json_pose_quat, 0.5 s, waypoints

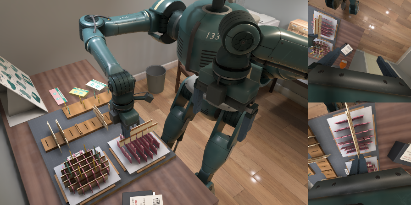R 442 -13 147, 0 0 -100, 15 99 0, 2. L 395 283 383, 0 0 -100, 0 100 0, 110. Base. Camera 778 477 771, -53 -56 -64, -73 69 0
{"right": {"position": [0.442, -0.013, 0.147], "rotation": [0.001, -0.077, -0.997, 0.001], "gripper": 0.002}, "left": {"position": [0.395, 0.283, 0.383], "rotation": [0.000, -0.001, 1.000, 0.000], "gripper": 0.110}, "base": [0.000, 0.000, 0.000]}

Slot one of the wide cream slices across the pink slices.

{"right": {"position": [0.442, -0.014, 0.140], "rotation": [0.001, -0.078, -0.997, 0.001], "gripper": 0.000}, "left": {"position": [0.395, 0.284, 0.382], "rotation": [0.000, -0.001, 1.000, -0.001]}}
